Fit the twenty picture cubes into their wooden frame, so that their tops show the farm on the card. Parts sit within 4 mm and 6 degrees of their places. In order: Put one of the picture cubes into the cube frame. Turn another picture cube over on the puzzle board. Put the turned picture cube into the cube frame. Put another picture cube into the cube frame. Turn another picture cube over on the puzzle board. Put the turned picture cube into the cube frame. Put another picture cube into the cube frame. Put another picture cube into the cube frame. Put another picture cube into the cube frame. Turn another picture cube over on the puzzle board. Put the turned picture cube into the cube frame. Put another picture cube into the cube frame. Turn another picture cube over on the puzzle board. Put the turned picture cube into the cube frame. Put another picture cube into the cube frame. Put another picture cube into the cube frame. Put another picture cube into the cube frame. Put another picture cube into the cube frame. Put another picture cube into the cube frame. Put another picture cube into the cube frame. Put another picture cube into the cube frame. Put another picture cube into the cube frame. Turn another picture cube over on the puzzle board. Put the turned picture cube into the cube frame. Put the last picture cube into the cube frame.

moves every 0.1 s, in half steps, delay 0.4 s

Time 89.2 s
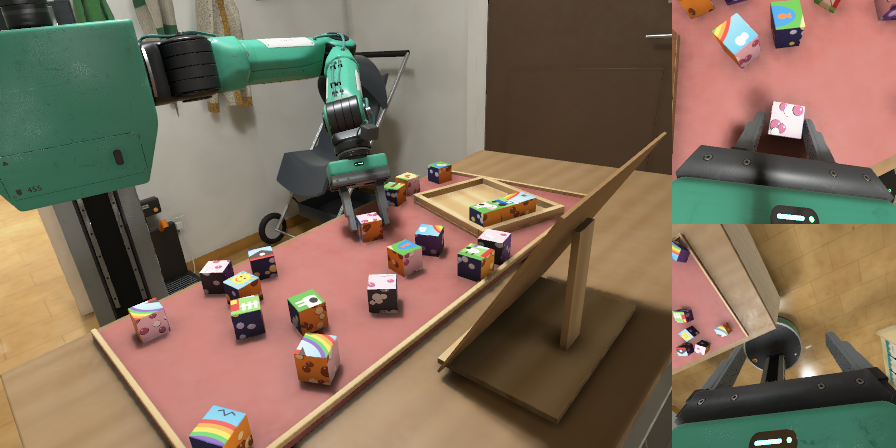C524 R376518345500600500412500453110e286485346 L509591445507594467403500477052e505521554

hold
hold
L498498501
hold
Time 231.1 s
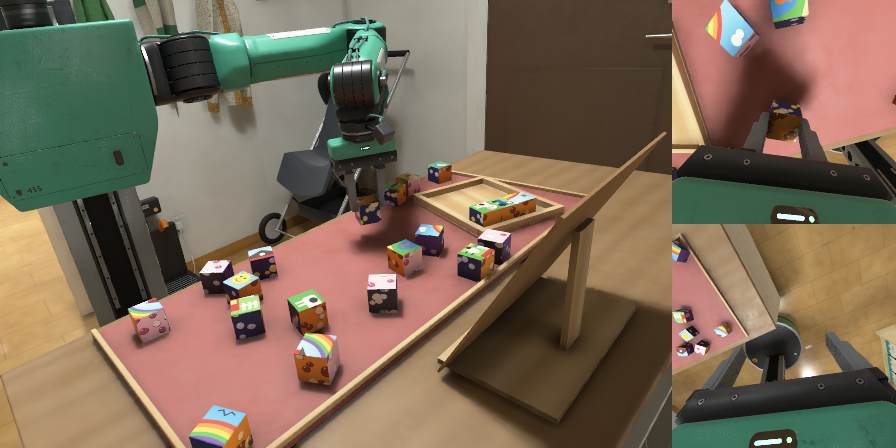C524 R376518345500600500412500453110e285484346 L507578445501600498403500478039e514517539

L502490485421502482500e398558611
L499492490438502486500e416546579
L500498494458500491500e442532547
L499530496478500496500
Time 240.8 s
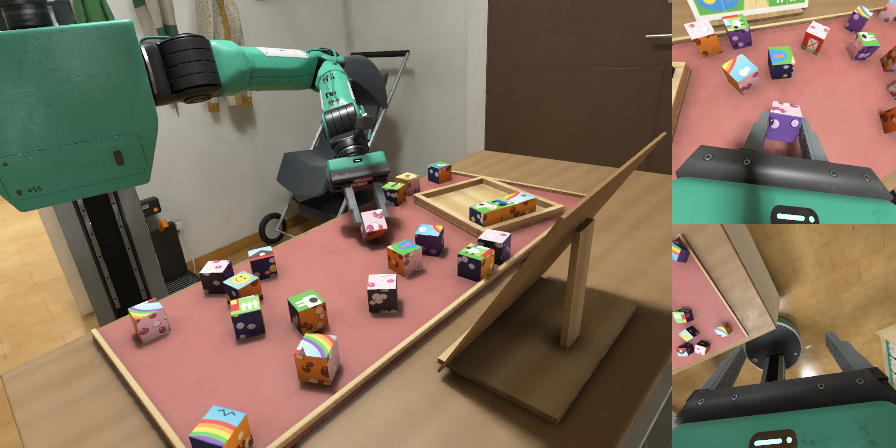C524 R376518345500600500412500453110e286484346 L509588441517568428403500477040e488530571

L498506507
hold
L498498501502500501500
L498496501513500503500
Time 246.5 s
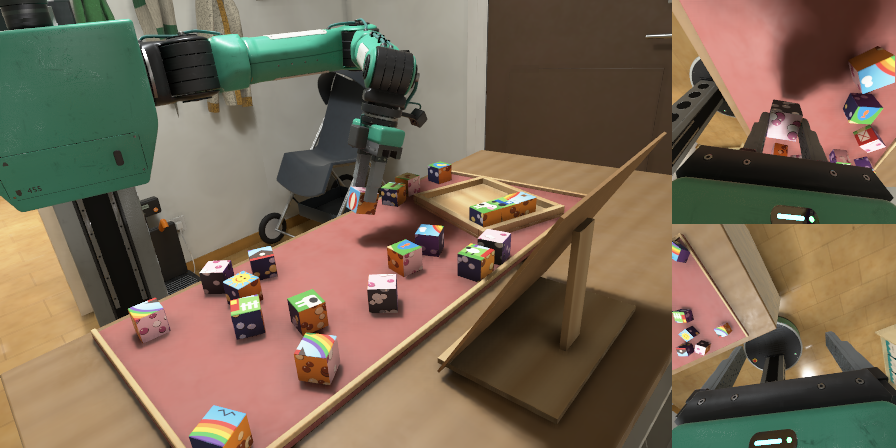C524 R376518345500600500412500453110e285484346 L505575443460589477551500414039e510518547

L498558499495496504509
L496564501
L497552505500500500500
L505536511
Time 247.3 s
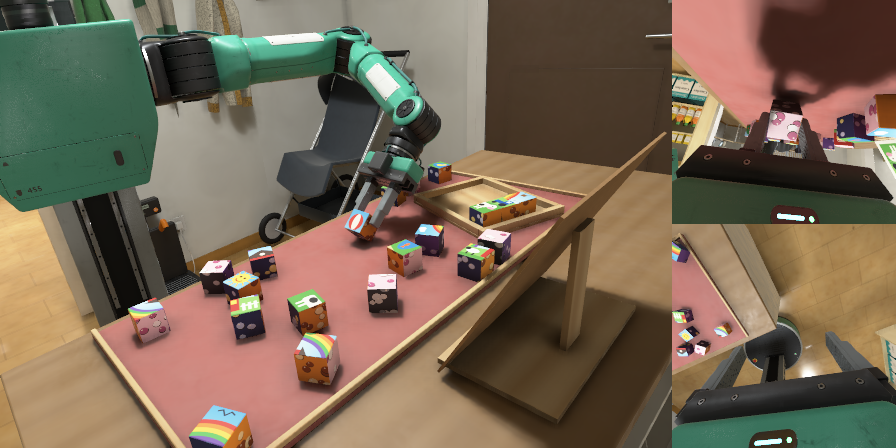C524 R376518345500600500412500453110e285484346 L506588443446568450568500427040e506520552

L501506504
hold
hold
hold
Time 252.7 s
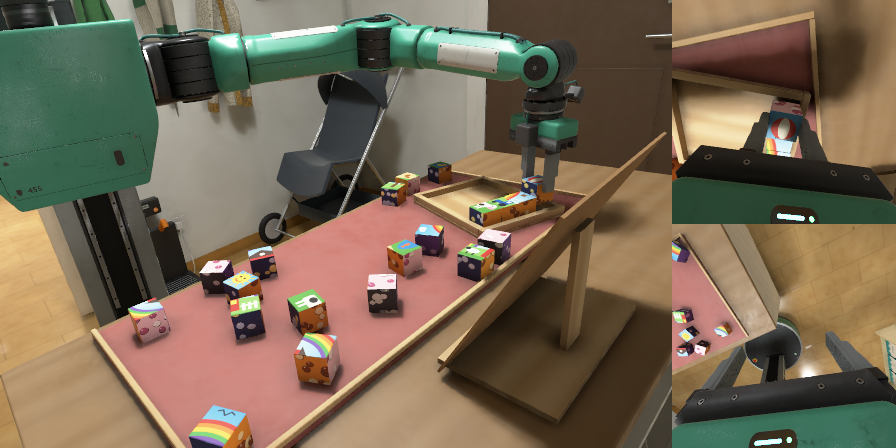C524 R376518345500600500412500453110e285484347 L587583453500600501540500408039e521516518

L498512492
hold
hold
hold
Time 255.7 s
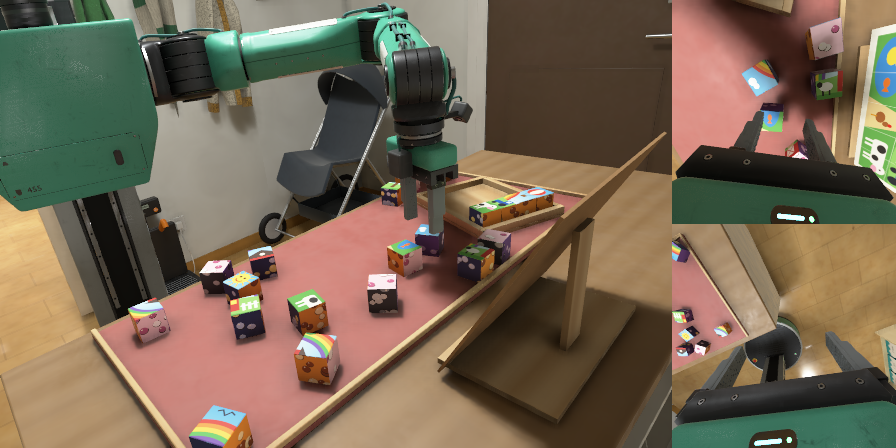C524 R376518345500600500412500453110e285484347 L521576407500600500546500411054e524511499

L384510426498498501500
L403510440500498500500
L433508460500498500500
L466502480
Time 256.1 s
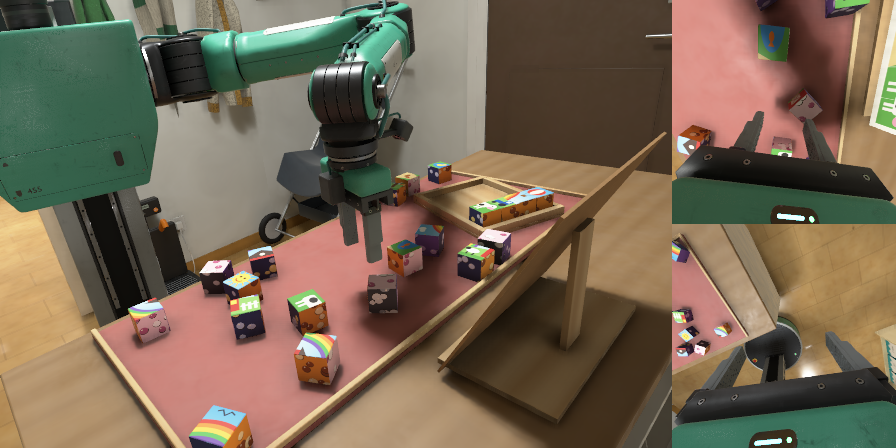C524 R376518345500600500412500453110e285484347 L494577389500600500548500412054e522509479

L488500493
hold
hold
hold
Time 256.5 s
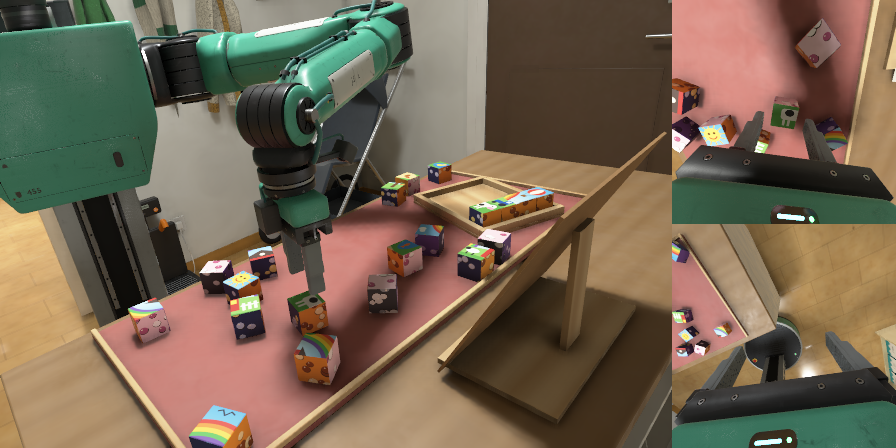C524 R376518345500600500412500453110e285484347 L482579381500600501549501413054e519510465

L499498502
L499498504
L500498506
hold
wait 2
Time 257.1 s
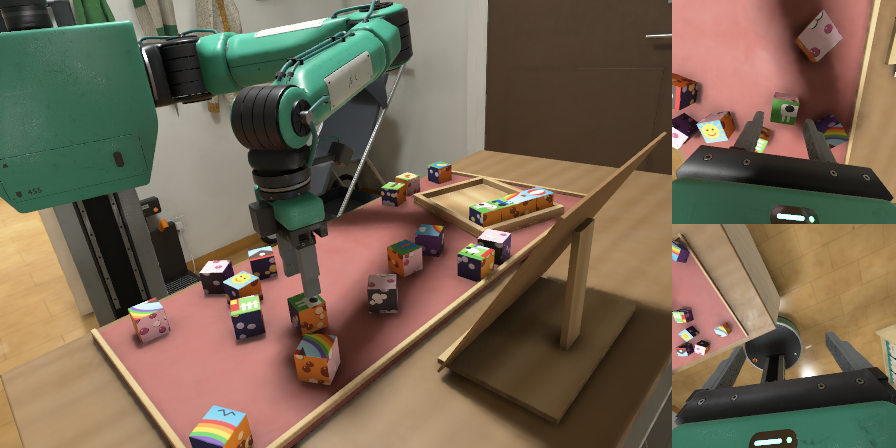C524 R376518345500600500412500453110e285484347 L482579381500600501549500413054e519510465

L500516500500498500500e498502492
L499534498
L499542498
L498538501
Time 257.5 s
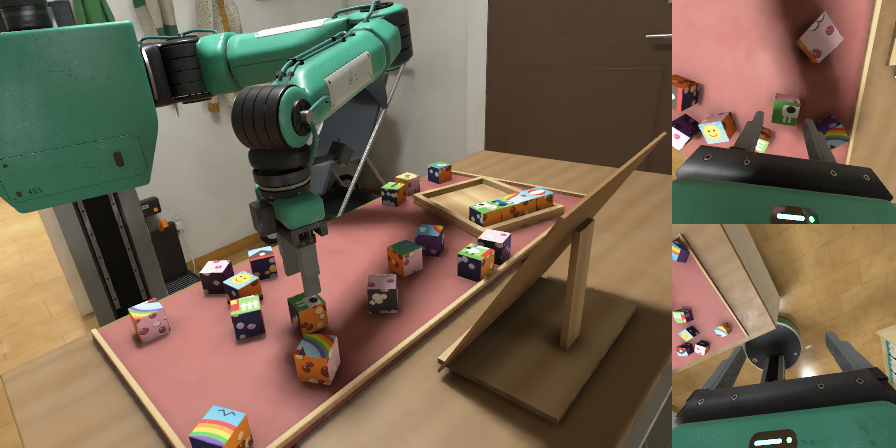C524 R376518345500600500412500453110e285484347 L482579382500600501549500413054e519510465

L499526502
L499514502498500501481
L499504502
hold
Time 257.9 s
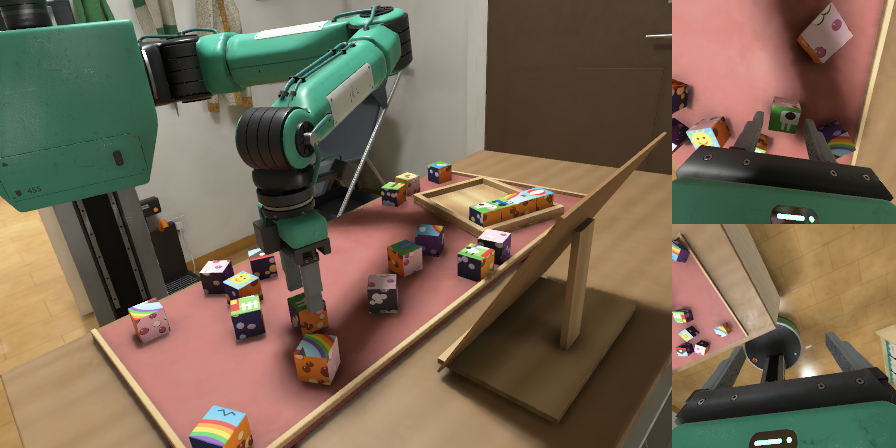C524 R376518345500600500412500453110e285484347 L482587381500600501550501413054e519513464

L499500502
L498496501
L500480500
L500460500
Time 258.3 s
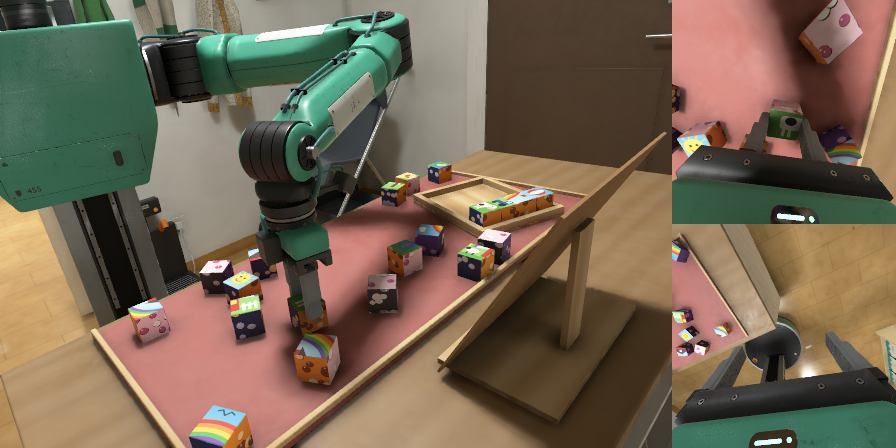C524 R376518345500600500412500453110e285484347 L482589381500600500550500413039e519514464

L501442502
L501436504e498468501
L512446515e502472514
L529462529
L555476557502502499500
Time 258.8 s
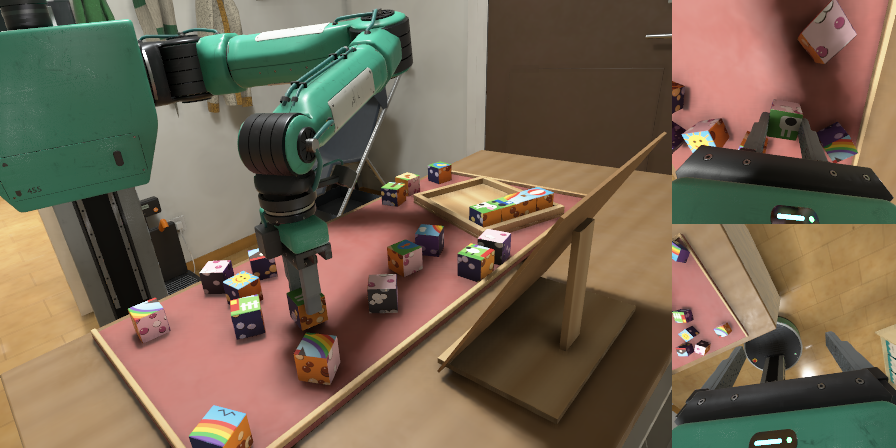C524 R376518345500600500412500453110e285484347 L482584381500600500550500413039e519512465

L577480578500504500500
L589488592500504500500
L592494593500504500500e512508605
L589496590502504499500e505504600
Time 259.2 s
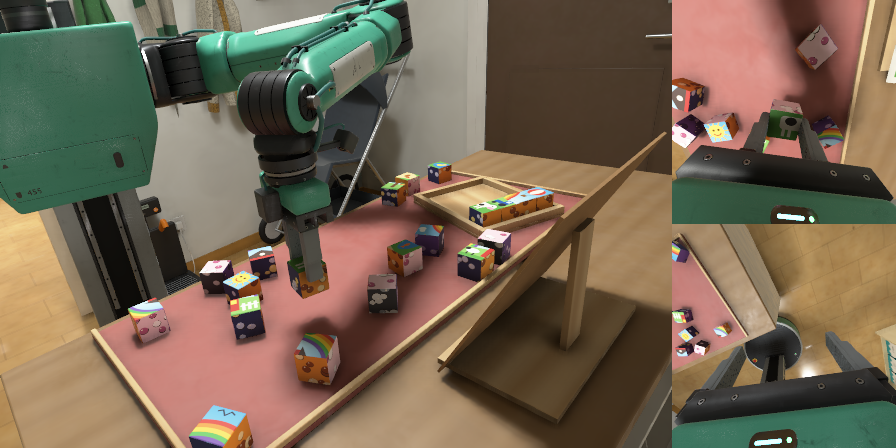C524 R376518345500600500412500453110e285484347 L486574385500600500549500413039e521508473

L588496588502504499500e499508596
L589498590502504499500e493514597
L589496590502504499500e490510592
L587498590500504500500e486514585
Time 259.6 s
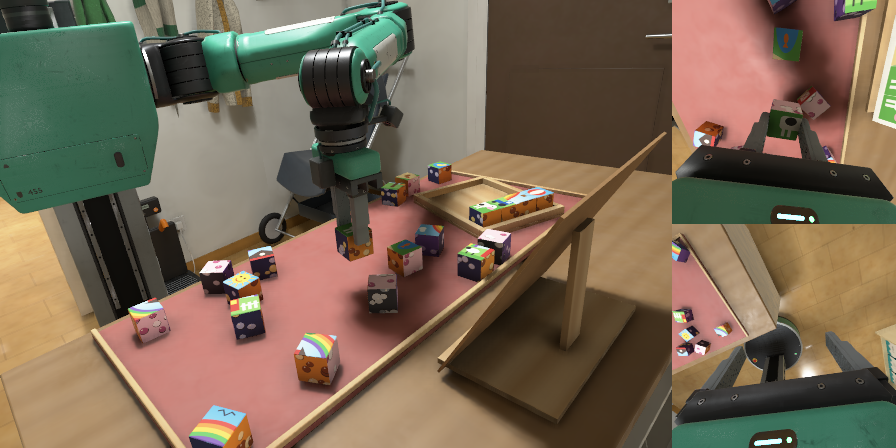C524 R376518346500600500412500453110e285483347 L505572404500600500547500412039e524509497

L588496588500504500500e484512577
L589498590
L588500588501504498500
L589506590501504498500
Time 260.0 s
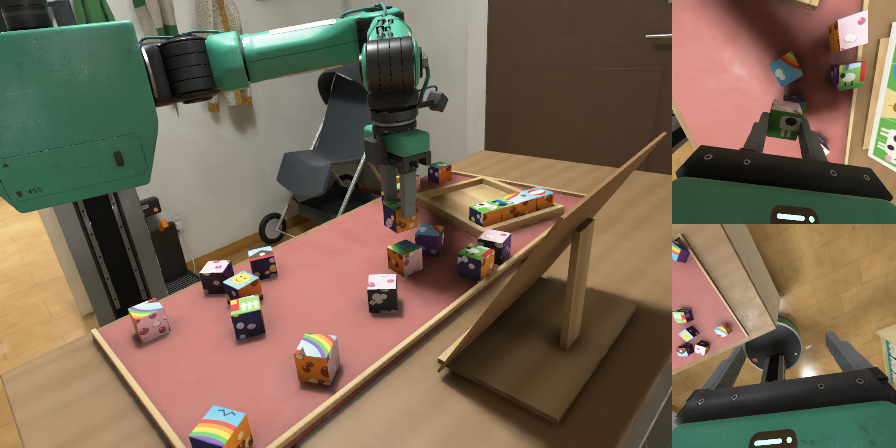C524 R376518345500600500412500453110e285484347 L526572425499600500544500410039e521512517

L583508585502504499500
L564506567
L541504543
L518502520499502498500
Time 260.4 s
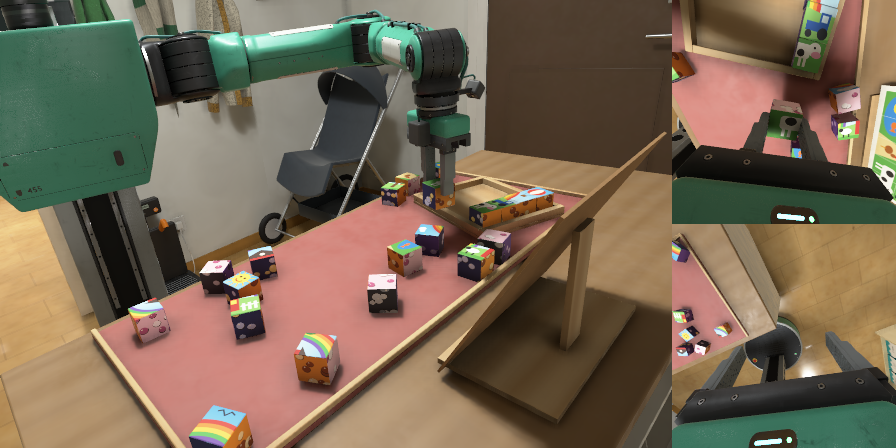C524 R376518345500600500412500453110e285484347 L543573441500600500541500409039e517515532

hold
L498496501
hold
hold
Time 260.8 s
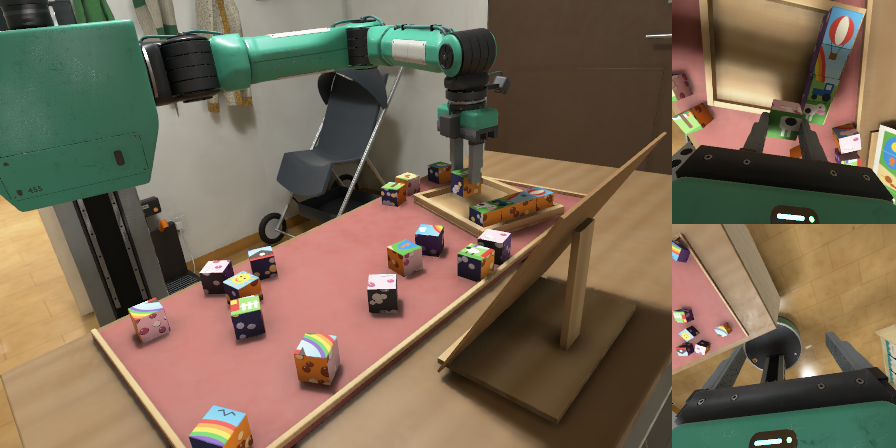C524 R376518345500600500412500453110e285484347 L555575454500600500540500408039e515516537

hold
L496496499
L495496497
hold
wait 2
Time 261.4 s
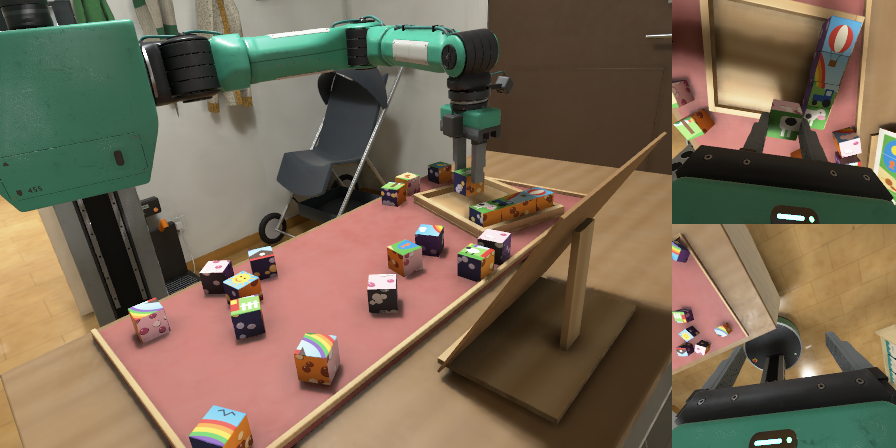C524 R376518345500600500412500453110e285484347 L555575454500600500539500408039e515516537

L497518503
L497540505
L497552505
L498546501
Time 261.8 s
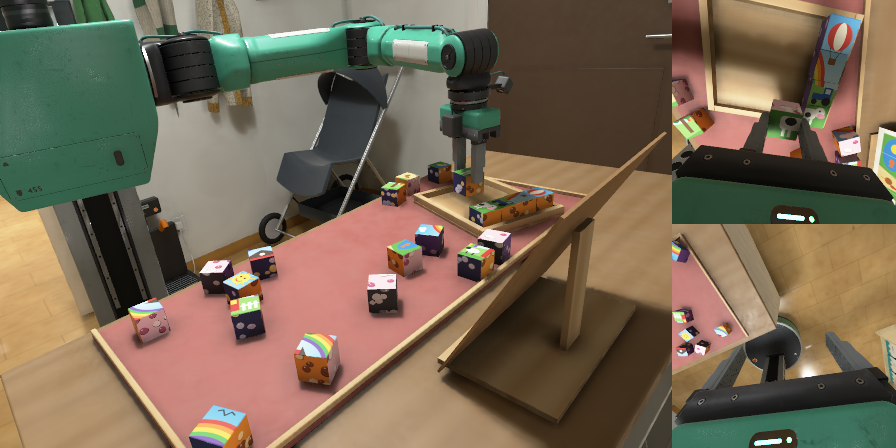C524 R376518345500600500412500453110e285484347 L555575453500600500539500408039e515516537

L493532498
L491520496
L491510496
L493504498500500500510
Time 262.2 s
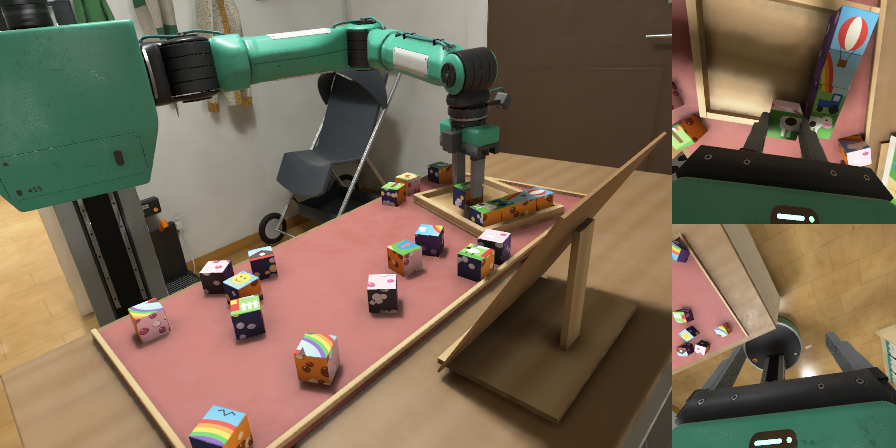C524 R376518345500600500412500453110e285484347 L555584454500600500539500408039e515517537

L496500499500500500507
hold
hold
hold
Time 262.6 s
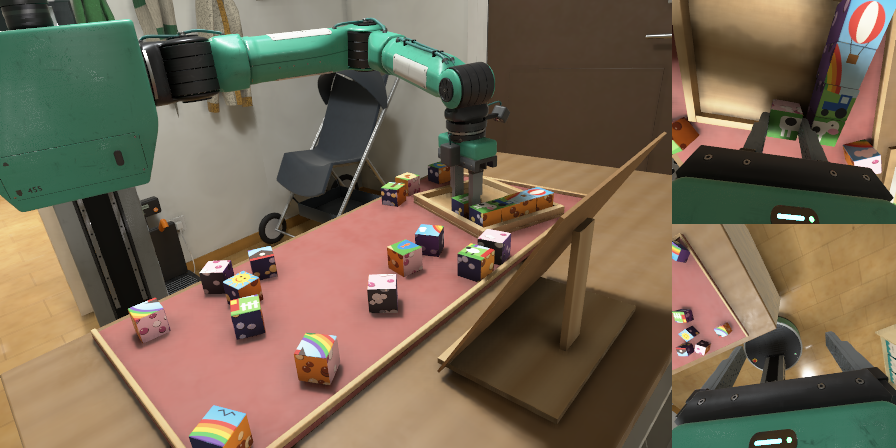C524 R376518345500600500412500453110e285484347 L554588453500600500540500408049e515517536

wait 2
L498470501
L496446499
L483446490500508500500
L465462477500518500508
L435474451500534500500
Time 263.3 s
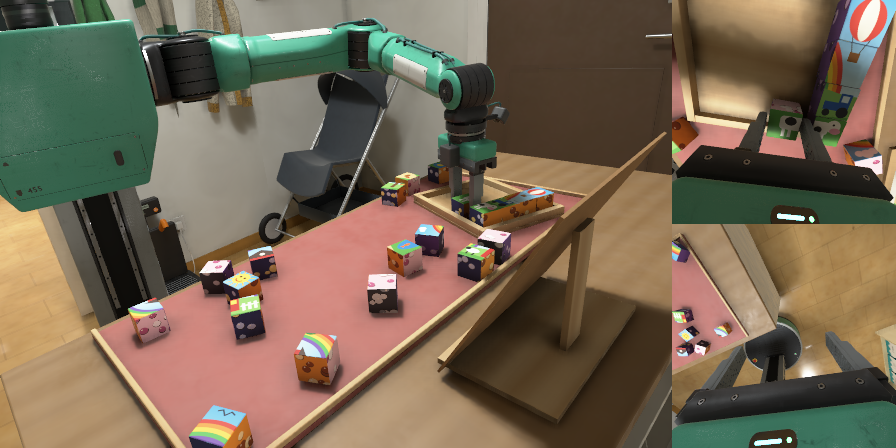C524 R376518345500600500412500453110e285484347 L554586453500600500539500408046e515517536

L409480434500546500500
Re504500499 L396486423500552500500e521486447
L394490423500554500500
L396492423500554500500
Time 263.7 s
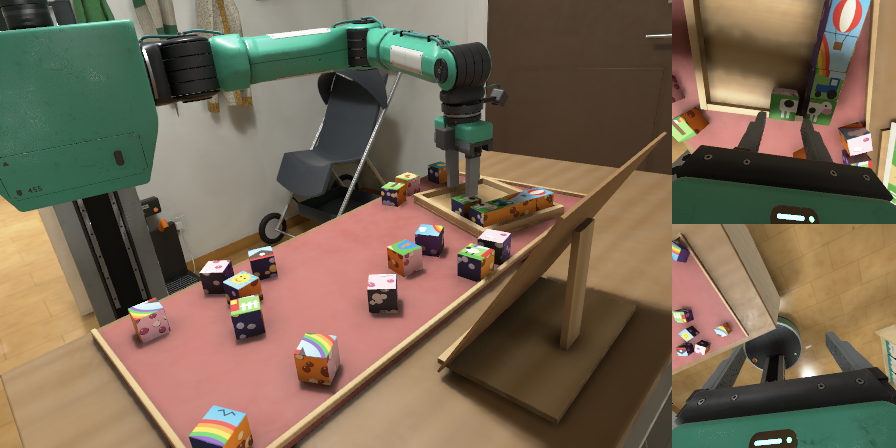C524 R376518346500600500412500453110e285484347 L549578450500600500531500405054e516516535

L394500425501554502500
L396500425501554502500
L396498425501554502500e516486408
L396496423500554500500e513484395
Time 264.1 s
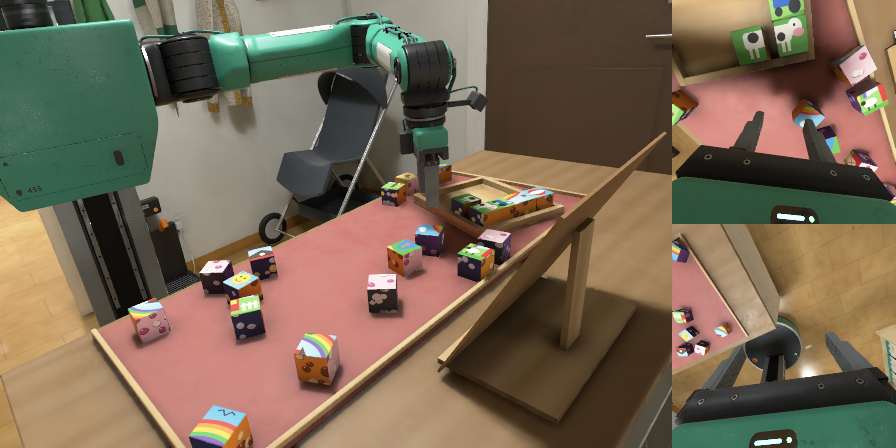C524 R376518345500600500412500453110e285484347 L528576433501600500494500400054e520514523

L396496423500554500500e507486390
L394500423499554502500e500486386
L396500425499554502500
L398498424500554500500
